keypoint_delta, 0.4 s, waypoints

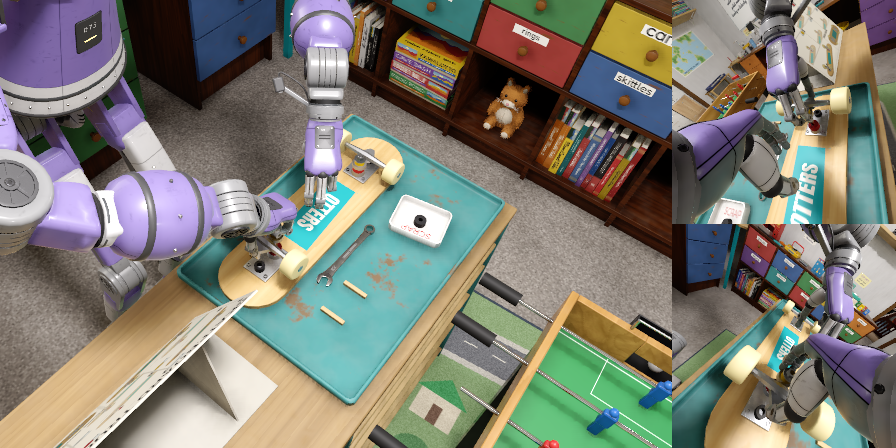R -42 877 627, 0 100 -1, 59 1 81, 56, tips 16 12 124, 24 82 125, 6 84 125, -10 43 56. L 36 857 732, 0 100 0, -7 0 100, 43, tips 15 -17 124, 24 -76 125, 6 -76 125, -10 -40 66. Base. Camera 967, 7 79 60, 100 -9 0

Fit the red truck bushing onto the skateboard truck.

R500499500509501512492500489t500518497i498492500m501490498r500500500 L500500500499500510500500490t500517501i496481501m499524479r500500500 B500500500
